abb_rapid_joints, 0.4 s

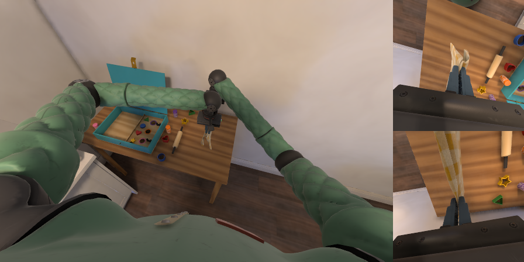R joints 43 12 -48 93 41 -112 55, 775 29 248, 0 0 -100, 4 100 0, 4. L joints 69 36 -90 118 68 -87 81, 606 40 252, 1 0 -100, 4 100 0, 3. Torso joints 922. Base. Camera 140 16 872, 59 11 -80, 18 -98 0
T_ROB_R: MoveAbsJ [43.3,12.3,-47.8,92.8,40.9,-112.1,54.6], vmax, fine, tool0;
T_ROB_R: g_MoveTo 4.4;
T_ROB_L: MoveAbsJ [68.6,35.8,-90.2,118.4,67.9,-87.1,81.1], vmax, fine, tool0;
T_ROB_L: g_MoveTo 3.1;
Set_torso [922.1];
Set_base [0.0,0.0,0.0];

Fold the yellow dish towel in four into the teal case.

T_ROB_R: MoveAbsJ [46.1,13.9,-50.4,93.2,44.9,-111.3,57.1], vmax, fine, tool0;
T_ROB_R: g_MoveTo 6.5;
T_ROB_L: MoveAbsJ [69.4,35.8,-89.6,118.8,69.1,-88.0,81.3], vmax, fine, tool0;
T_ROB_L: g_MoveTo 0.0;
Set_torso [920.8];
Set_base [0.0,-0.1,0.0];
